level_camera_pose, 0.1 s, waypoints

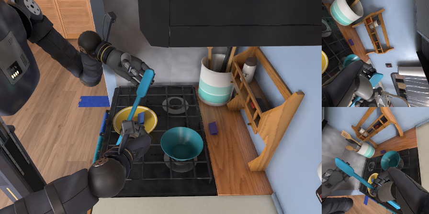R -91 463 449, -41 18 90, 83 48 28, 1, tips 16 38 124, 21 56 126, 4 54 125, -12 52 121, -27 51 109. L -50 357 537, 44 -9 -89, -76 -57 -32, 33, tips 15 -23 124, 21 -70 125, 4 -70 125, -13 -71 121, -27 -73 109. Camera 711, 0 66 75, 100 0 0
R477616362459518590583548528001t500500500i500500500m500500500r500500500l500500500 L487589384544491411424443468033t500500500i500500500m500500500r500500500l500500500

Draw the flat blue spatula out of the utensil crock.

R480614354460518590584547528000t502535481i498478489m501491495r500497499 L487590385544491411424443468032r500499500
